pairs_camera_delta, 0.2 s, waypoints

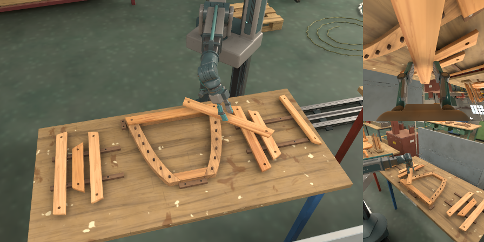R 208 -31 1469, 42 77 48, 49 -64 59, 45. Base. Camera 1156, 0 -69 -73

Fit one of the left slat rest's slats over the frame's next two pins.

position x=-64 y=-7 z=+5 rotation rx=-0.1 ry=-8.6 rz=-8.4 grip=-9 | base forward=+0 left=+0 turn_left=+0.0
